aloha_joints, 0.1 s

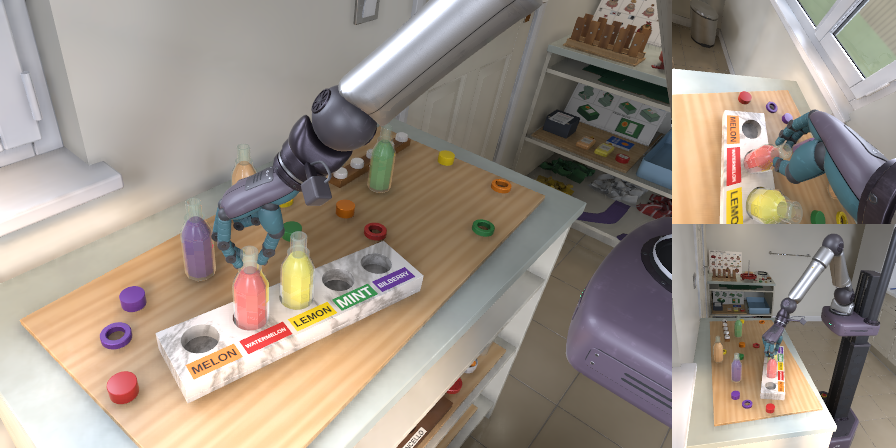R joints -32 38 -5 102 -107 -12 98, 525 295 1006, -1 0 -100, 74 67 0, 16, tips 15 32 124, 24 62 125, 5 63 125, -10 43 56, -22 42 51. Torso joints 792. Base. Camera 86 649 1491, 51 -62 -60, -73 -68 7
[-0.557, 0.667, -0.094, 1.779, -1.868, -0.212, 1.706, 0.16, 0.015, 0.032, 0.124, 0.024, 0.062, 0.125, 0.005, 0.063, 0.125, -0.010, 0.043, 0.056, -0.022, 0.042, 0.051, 0.792, 0.000, 0.000, 0.000]

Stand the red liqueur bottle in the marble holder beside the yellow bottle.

[-0.539, 0.675, -0.072, 1.779, -1.847, -0.201, 1.675, 0.01, 0.017, 0.051, 0.117, 0.022, 0.052, 0.122, 0.006, 0.054, 0.121, -0.010, 0.043, 0.056, -0.021, 0.042, 0.051, 0.792, 0.000, 0.000, 0.000]
